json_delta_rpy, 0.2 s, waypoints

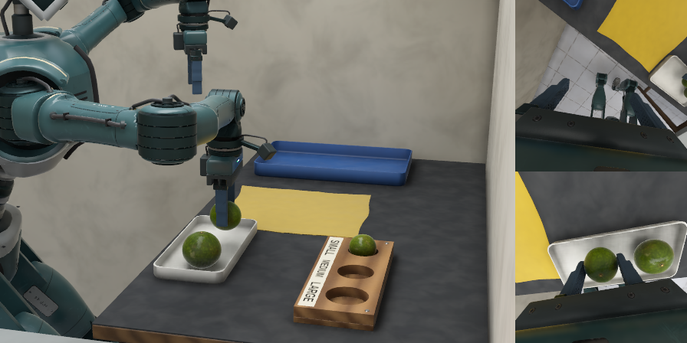R 395 -161 71, 0 1 -100, -31 -95 -1, 56. L 368 195 256, 0 0 -100, 0 -100 0, 110. Base. Camera 226 -1685 606, 14 95 -28, 99 -15 0

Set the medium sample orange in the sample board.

{"right": {"position": {"x": 36.4, "y": -37.1, "z": 6.7}, "rotation": {"roll": -0.1, "pitch": -0.1, "yaw": -0.4}, "grip": 0.46}, "left": {"position": {"x": 0.2, "y": -0.3, "z": 0.1}}, "base": {"forward": 0.1, "left": 0.0, "turn_left": 0.0}}
